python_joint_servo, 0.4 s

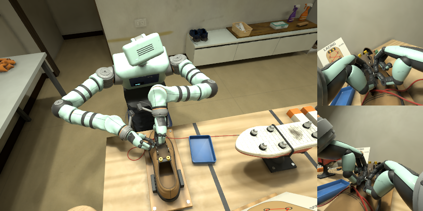R joints 109 70 -71 108 33 -23 124, 693 -29 95, 23 83 -50, 89 3 45, 0, tips 15 31 89, 16 45 91, 6 37 56. L joints 119 42 -57 96 79 -107 122, 692 -18 98, 30 -26 -92, -95 -17 -26, 0, tips 14 -31 90, 17 -43 92, 6 -36 57. Torso joints 23. Base. Camera 1032 -52 705, -67 10 -74, 21 98 -6
right.servo_j([1.899, 1.229, -1.236, 1.882, 0.571, -0.406, 2.165])
right.gripper.move(0.000)
right.move_thumb(0.015, 0.031, 0.089)
right.move_index(0.016, 0.045, 0.091)
right.move_middle(0.006, 0.037, 0.056)
left.servo_j([2.068, 0.738, -0.998, 1.675, 1.379, -1.859, 2.123])
left.gripper.move(0.000)
left.move_thumb(0.014, -0.031, 0.090)
left.move_index(0.017, -0.043, 0.092)
left.move_middle(0.006, -0.036, 0.057)
torso.move(0.023)
base.move(0.000, 0.000, 0.000)

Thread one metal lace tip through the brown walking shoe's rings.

right.move_index(0.016, 0.044, 0.090)
right.move_middle(0.006, 0.037, 0.057)
left.move_thumb(0.014, -0.030, 0.090)
left.move_index(0.016, -0.045, 0.091)
left.move_middle(0.006, -0.036, 0.059)
